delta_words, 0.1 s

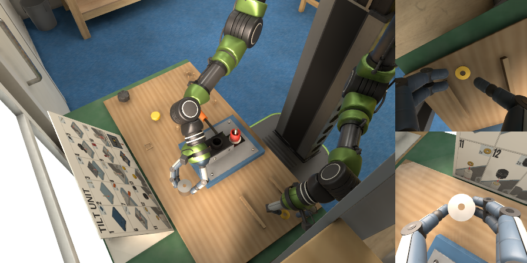R -68 816 342, -31 75 -59, -89 -1 46, 38, tips 0 -27 144, 12 27 146, -12 28 146. L 241 852 266, -1 100 0, -100 -1 -4, 40, tips 0 29 130, 12 -28 130, -12 -28 130. Base. Camera 886, -3 83 56, 100 4 0

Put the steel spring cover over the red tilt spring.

R right 33 up 37 away 37 tipaway 0 close 15t500515496i500489497m500487497 L right 0 tipaway 0 close 1t500500500i500501500m500501500 B500500500
